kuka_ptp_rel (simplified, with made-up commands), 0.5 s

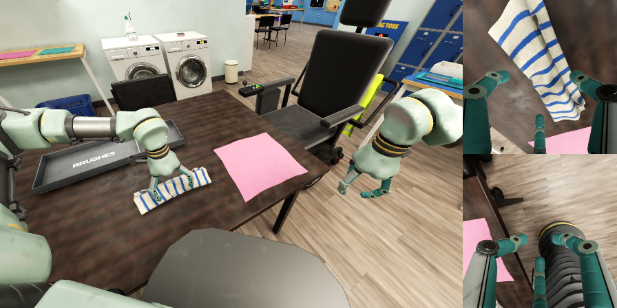R joints 88 53 -78 113 -130 124 17, 449 -271 131, 0 0 -100, -100 1 0, 46, tips 0 -31 146, 27 15 147, -27 15 147. L joints 100 60 -108 124 -120 95 77, 402 287 58, 0 -1 -100, 73 68 0, 108, tips 0 62 146, 54 -31 147, -54 -31 147. Torso joints 240. Base. Camera 106 17 535, 70 14 -70, 20 -98 0

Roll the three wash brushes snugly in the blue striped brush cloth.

L: PTP_REL {A1 -4.08, A2 -1.24, A3 -1.41, A4 0.55, A5 -5.49, A6 -2.57, A7 4.14}
L: GRIP(108.2)
